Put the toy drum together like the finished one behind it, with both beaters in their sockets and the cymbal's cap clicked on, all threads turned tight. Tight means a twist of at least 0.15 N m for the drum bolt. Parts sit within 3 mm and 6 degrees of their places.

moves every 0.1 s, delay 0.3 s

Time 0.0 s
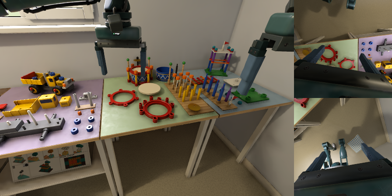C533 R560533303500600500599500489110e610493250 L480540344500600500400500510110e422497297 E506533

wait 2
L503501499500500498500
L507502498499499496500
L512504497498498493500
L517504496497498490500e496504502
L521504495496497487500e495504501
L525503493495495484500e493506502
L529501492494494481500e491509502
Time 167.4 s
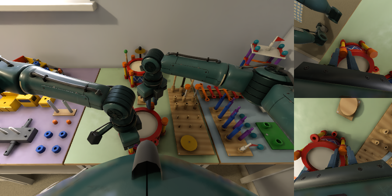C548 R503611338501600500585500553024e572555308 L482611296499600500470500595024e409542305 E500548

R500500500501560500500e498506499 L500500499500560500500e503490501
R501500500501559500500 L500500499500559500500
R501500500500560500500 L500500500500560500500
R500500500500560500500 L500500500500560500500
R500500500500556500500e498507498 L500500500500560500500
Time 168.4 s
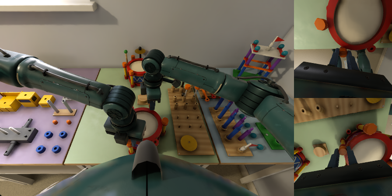C548 R504611338500600500506500400024e571563306 L482612296499600499594501466024e411535306 E500548

hold
R500500500500500500512 L500500500500494500512
R500500500500499500500 L500500500500485500500
R500500500500494500500 L500500500500468500500
R500500500500486500500 L500500500500452500500
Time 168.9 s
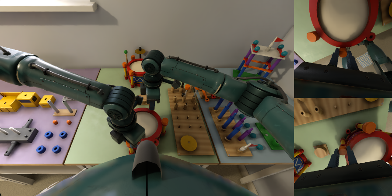C548 R504612338501600500504500400024e570564306 L482612296499600499579500438024e412533306 E500548

R500500500500468500500 L499500500500445500500
R500500500500451500500 L500500500500444500500e499506500
R500500500500444500500 L500500500500444500500
R500500500500442500500 L500500500500443500500
R500500500500442500500e501490504 L500500500500444500500e499505500
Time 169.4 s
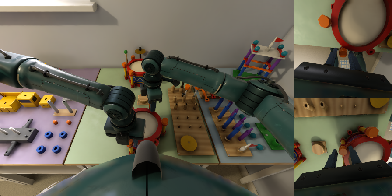C548 R504612338501600500529500404036e571563306 L482612296499600499600501499036e410536305 E500548

R500500500500441500500 L500500500500443500500
R500499500500442499500 L500500500500444500500
R500499500500442499500 L500500500499444500500
R500500500499441500500 L500500500499443500500e500507499
R500500500499441500500 L500501500500444500500
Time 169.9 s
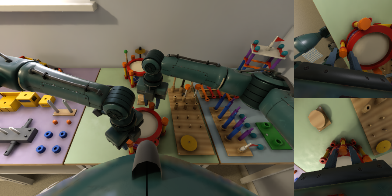C548 R504611338500600501598500480036e572557308 L482612296499600500550500587036e410539305 E500548

R500500500500442500500e500491502 L500500500500444500500
R500500500500442500500 L499500500500444500500
R500500500500442500500 L500500500500444500500e499506499
R500501500500442500500 L500500500500444500500
R500500500500442499500 L500500500500444500500
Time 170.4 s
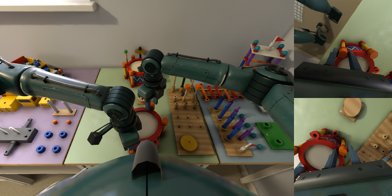C548 R503612338501600500563499578036e572554309 L482612296499600499449500586036e409544304 E500548

R500499500500442499500e499491502 L500500500500444500500
R500500500500441500500 L500500500500443500500
R500500500500441500500 L500500500500443500500e498508498
R500500500500441500500 L500501500500443500500
R500499500500442500500 L500500500500448500500
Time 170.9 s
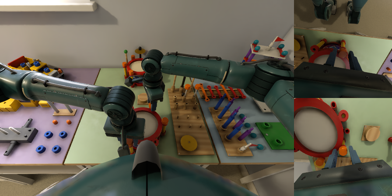C548 R504611338501600501461500592036e572551309 L482612296499600500400499499036e408548303 E500548

R500500500499441499500 L500500500500466500500e499504499
R500500500500446499500 L500500500500488500500
R500500500500466500500
hold
R500500501
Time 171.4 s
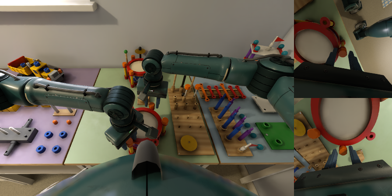C548 R504611338501600500400501507036e572549310 L482612296499600499440499420036e408552302 E500548

R500500501500500500500
hold
hold
R500500500500500500482 L500500500500500500482
hold
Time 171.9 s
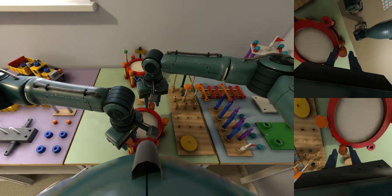C548 R504611338501600501403501477036e572548310 L482612296499600499441499419036e408552302 E500548

hold
hold
hold
hold
R500501500500504500490
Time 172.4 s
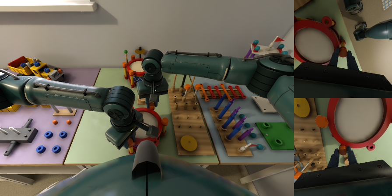C548 R504611338501600500403501477025e572548310 L482612296499600499441499419024e408552302 E500548

R500501500500525500500e501497500 L500500499500500500490
R500501500500548500500 L501500500500504500500
R500501500500558500500 L501500500500525500500
R500501500501559500500 L501500500500547500500
R500501500501560500500 L500500500500558500500e501488503
R500501500501559501500 L500500500500559500500
